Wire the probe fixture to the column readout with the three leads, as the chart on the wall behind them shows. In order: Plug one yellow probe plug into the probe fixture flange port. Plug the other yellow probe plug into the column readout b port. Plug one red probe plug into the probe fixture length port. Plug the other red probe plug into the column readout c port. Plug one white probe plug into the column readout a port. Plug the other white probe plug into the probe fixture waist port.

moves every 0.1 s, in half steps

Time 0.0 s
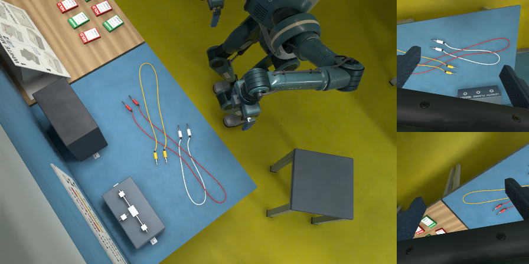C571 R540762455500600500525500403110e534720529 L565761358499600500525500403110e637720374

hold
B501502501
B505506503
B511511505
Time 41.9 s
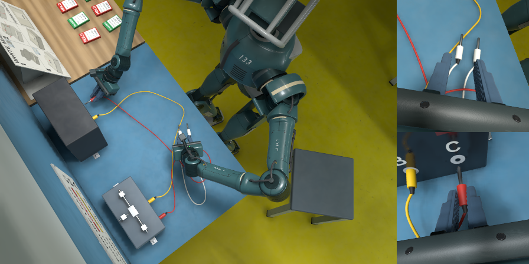C571 R427847402443571459442500581012e479768484 L522837357487571569598500519032e590760297

R489498496
R486498493
R485500489500498500500
R484500487
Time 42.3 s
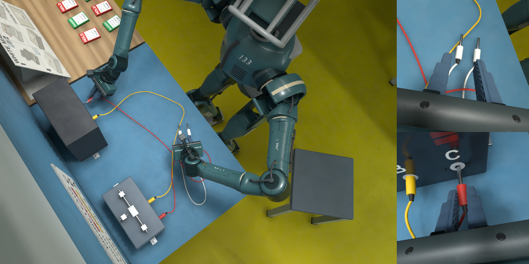C571 R424847401443571459441500581012e479768482 L522837357487571569598500519032e590760297

R484500487
R481498487
R480498485
R477498485
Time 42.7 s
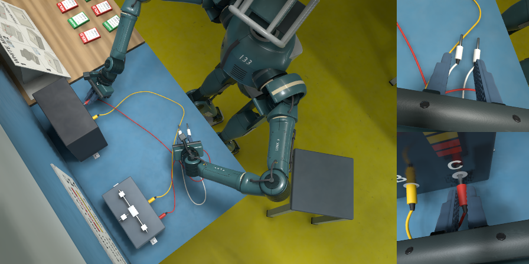C571 R421847398443571459441500581012e479768479 L522837357486571569598500519032e590760297

R477498485
R476496483
R472496482
R476496483
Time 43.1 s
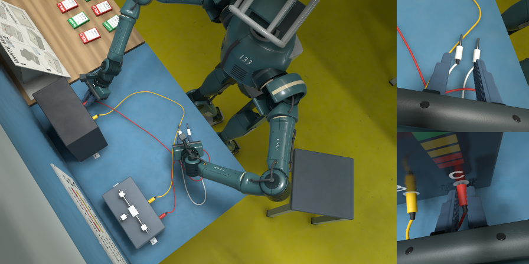C571 R419847396444572459441500581012e479768475 L522837357486571569598500519032e590760297

R485496491498500501500
R492496496
R497496500498500501500
hold
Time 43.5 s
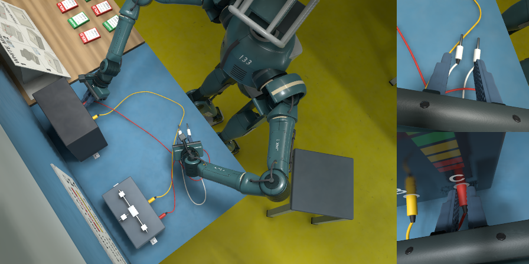C571 R418847396445573459441500581012e479768475 L522837357486571569598500519032e590760297

R499496498
hold
hold
R497496500498500501520 L497510513501500502489
L495520525e486524501
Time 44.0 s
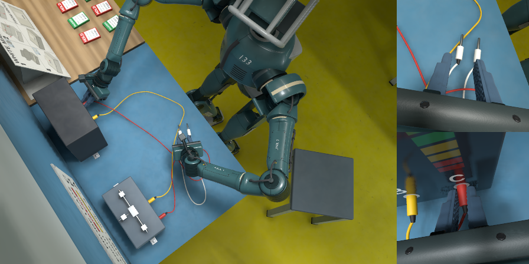C571 R418847396444572459441501581017e479768475 L521838358486571569598500519026e589760297

L491536536500496500500e483540501
R504500502 L488546539e474542503
R509484508 L489552534500496500500e471532506
R518464519500500500540 L493552524
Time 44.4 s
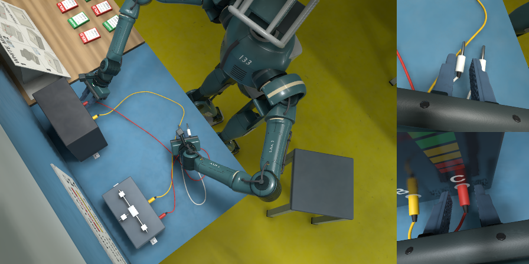C571 R418846396444572459441501581032e479767477 L520845365485571569598500521021e584768298

R526436538500500500540 L499548514
R529414554500500500540 L498538507
R525406568500500500540e518450591 L500526503
R518408578502500499540e526456595 L500516500500498500479
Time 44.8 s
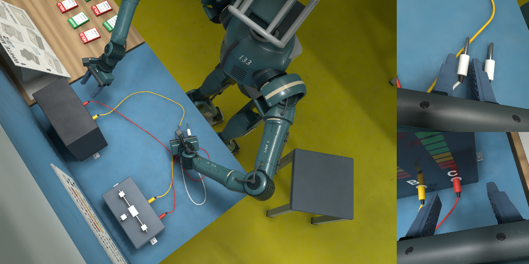C571 R424829407444572458441501581068e481758492 L519855368485570569598500522021e580773299

R511416589502500499540e535460596
R506424596502500499533e542464595 L503506500
R503448596e542494592
R500468591500500500500e541516585
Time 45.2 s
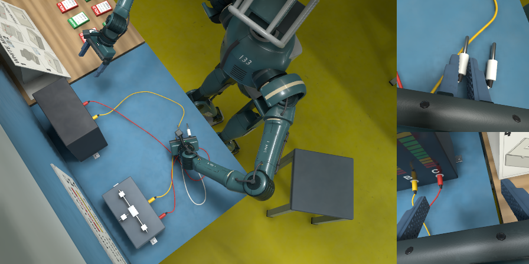C571 R426813426444572459441500581104e489752512 L518855367483570569597501523012e581773299

R499496568
R499510540
R500512516
hold
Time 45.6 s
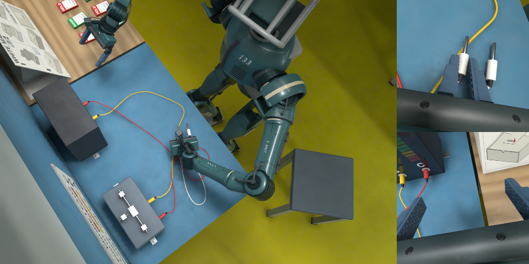C571 R426814436444572459441500581110e494755521 L518855367483570569597501523012e581773299

R500502500
hold
L504502502
L500482503499500498500
L494460502494500499500
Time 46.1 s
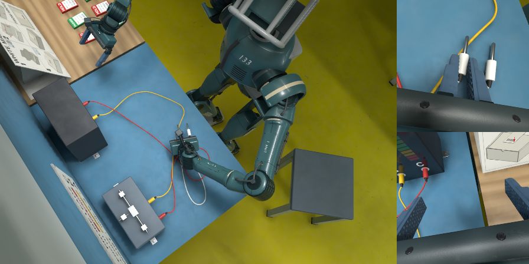C571 R426814436444572459441500581110e494755521 L518854368484570569597500523012e581773299

L480444501482492497500e485436504
L471442503467480491500e466410515
L464448504460470486500e447398530
L460458505463462486500e439406542
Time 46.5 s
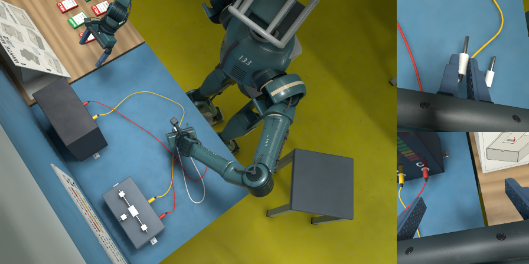C571 R426814436444572459441500581110e494755521 L513842368480583552594501534012e574756302

L452468508474452488500e442428545
L446472513485446491500e451458538
L440476515493444495500e460484527
L439482517499442498500e464504522
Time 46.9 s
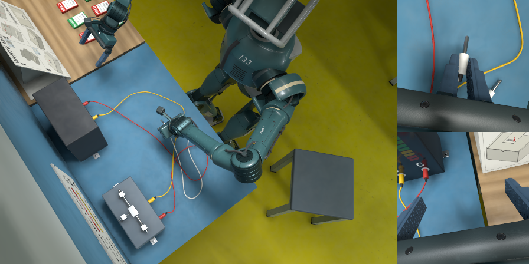C571 R426814436444572459441500581110e494755521 L504837371472590533579501561012e564746310

L439488517501442502500e466518518
L437490515501442502500e461520522
L436494514503442503500e457512530
L436498511504444507500e455508537
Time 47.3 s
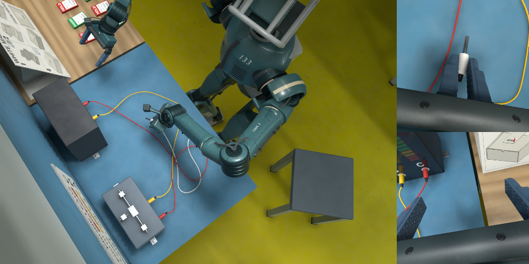C571 R426814436444572459441500581110e494755521 L489834374460590518543501590013e555749315

L436500511503444513500
L436502511504444517500
L437504508502444519500
L437506505501446520500
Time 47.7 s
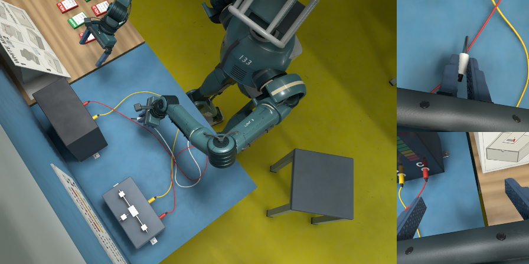C571 R426814436444572459441500581110e494755521 L476834376447585502505501600012e546754323

L436510504499448521500
L436514501498448523500e451540561
L437518495495448522500e450540572
L437520492492448519500
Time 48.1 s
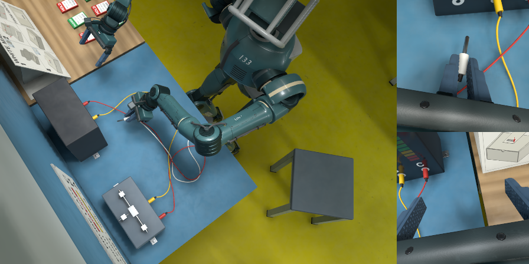C571 R426814436444572459441500581110e494755521 L462837376438575479467500595012e537762335

L439526488493450514500
L443530484495458509500
L458528483498474504500
L472522484
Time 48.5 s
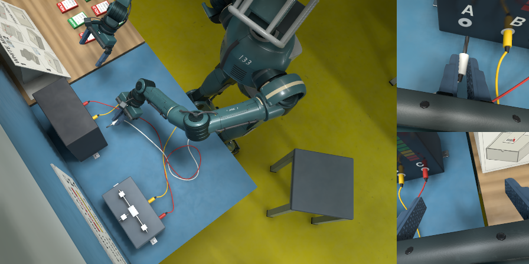C571 R426814436444572459441500581110e494755521 L452842374442570459442500582013e530772349

L487512490
hold
hold
hold
L497502497
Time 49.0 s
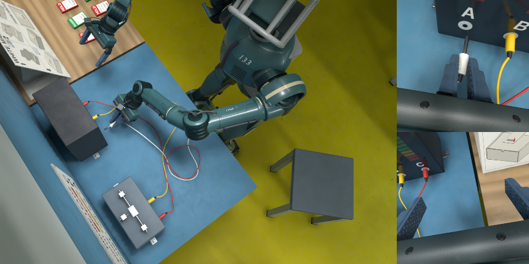C571 R426814436444572459441500581110e494755521 L449844372442570458441500581012e530773349

L494504489500498500500
L491506486
L491506486500498500500
L489504486
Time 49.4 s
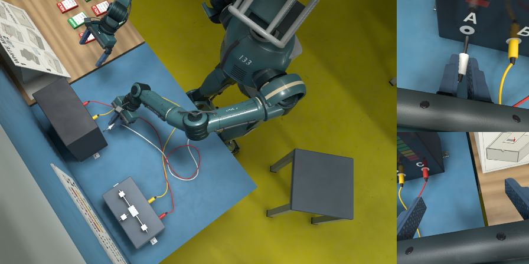C571 R426814436444572459441500581110e494755521 L448845370443570457440500580013e530774349

L485502489
L484500490
L485500489
L479500484
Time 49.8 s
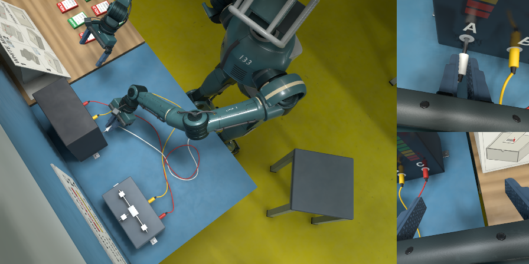C571 R426814436444572459441500581110e494755521 L445845367443570457440500580013e530775350

L480500485
L478498482
L472498479
L475500479
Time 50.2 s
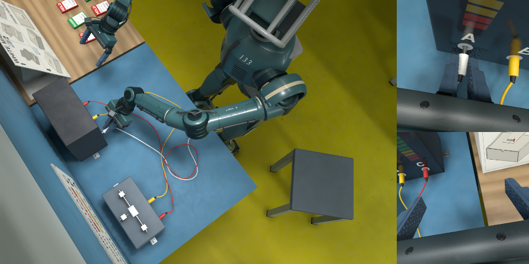C571 R427814436444572459441500581110e494755521 L443845366444571458440500580013e530776351

L473500476
L472498472498498504500
L476498473497498503500
L488498482
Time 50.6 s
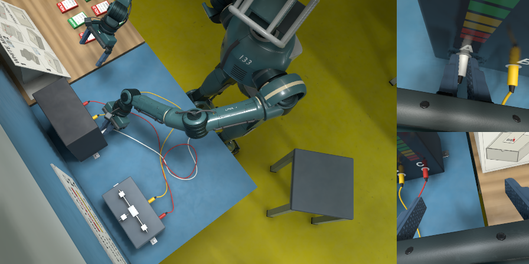C571 R426814436444572459441500581110e494755521 L440845364445572458440500580013e530777352

L501498492498498501500
L505498493
hold
hold
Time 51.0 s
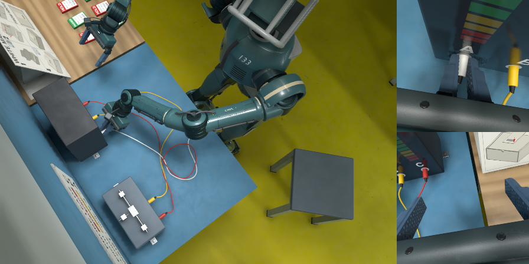C571 R426814436444572459441500581110e494755521 L440845364444572459440499580013e530777351

L500498500500500500500
hold
hold
hold
L500500500500500500500
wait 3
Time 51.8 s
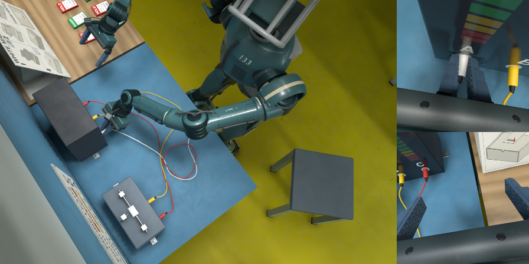C571 R426814436444572459441500581110e494755521 L440845364444572459440499580013e530777351

L500500500500500500519
hold
hold
hold
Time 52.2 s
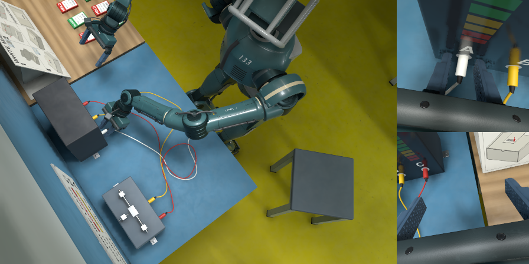C571 R426814436444572459441500581110e494755521 L440845364444572459440499580032e530777351

hold
L510490502497498500500
L525472505
L548456508499504498500
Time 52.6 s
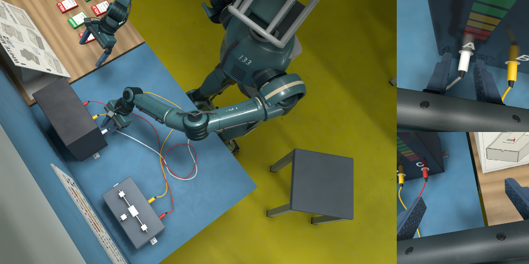C571 R426814436444572459441500581110e494755521 L443841365444572458440500580032e530774350

L573446507500516500500
L585450506500532500500
L587460501500546500500
L582474500500552497500
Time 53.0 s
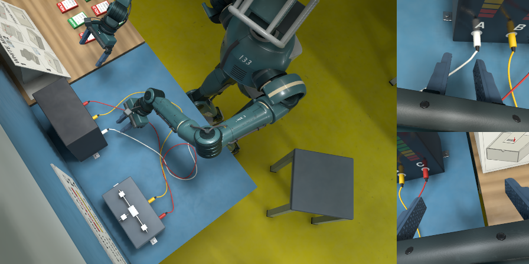C571 R426814436444572459441500581110e494755521 L458833366437571470458500591032e538763332

L581480498500556497500e573460412
L580486499502558499500e576466422
L581488498502560499500e584472426
L581494498502560499500e591492428
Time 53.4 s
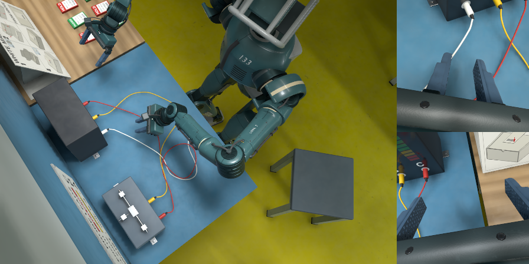C571 R426814436444572459441500581110e494755521 L477829365430572501503501600032e554755314

L580496497502558499500e599512429
L579498495502558499500e603520436
L579500495502558499500e594502454
L569502495502552499500e572486472
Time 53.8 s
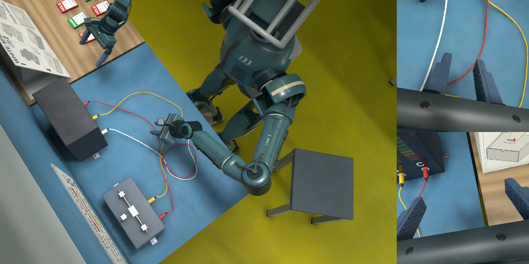C571 R426814436444572459441500581110e494756521 L494829364437572529543500590032e575757302

L556502496501544502500
L546502496500536500500
L543504496502532499500e510440512
L537502495502526499500e512458508
